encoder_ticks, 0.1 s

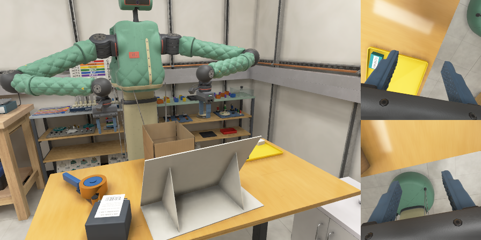R joints 58 58 -74 122 69 -89 62, 622 -260 202, 0 0 -100, 0 -100 0, 60. L joints 73 54 -86 117 76 -85 -22, 667 231 237, 0 0 -100, -100 -7 0, 64. Torso joints 829. Base. Camera 1733 -238 570, -91 29 -30, 31 95 -3
2703,2707,1211,3434,2836,1037,2751,60,2874,2665,1069,3384,2912,1079,1792,64,829,0,0,2048

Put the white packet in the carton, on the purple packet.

2703,2707,1210,3434,2835,1037,2751,60,2861,2732,1058,3380,2902,1110,1739,64,829,0,0,2048
